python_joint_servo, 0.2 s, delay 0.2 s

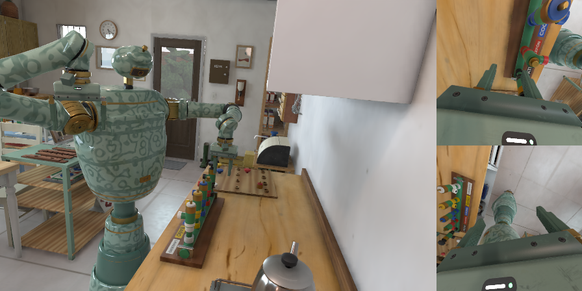R joints 150 75 -102 127 -115 154 -156, 252 -331 442, 0 0 -100, -50 -87 0, 110. L joints 95 47 -94 114 123 -105 31, 412 196 209, 0 -1 -100, -93 -36 0, 52. Torso joints 445. Base. Camera 999 -735 619, -53 80 -26, 82 57 8
right.servo_j([2.625, 1.315, -1.783, 2.211, -2.009, 2.680, -2.728])
right.gripper.move(0.110)
left.servo_j([1.660, 0.822, -1.645, 1.992, 2.153, -1.830, 0.540])
left.gripper.move(0.052)
torso.move(0.445)
base.move(0.000, 0.000, 0.000)

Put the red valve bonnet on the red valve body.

right.servo_j([2.626, 1.315, -1.784, 2.211, -2.011, 2.681, -2.729])
left.servo_j([1.575, 1.058, -1.634, 1.970, 2.070, -1.792, 0.343])
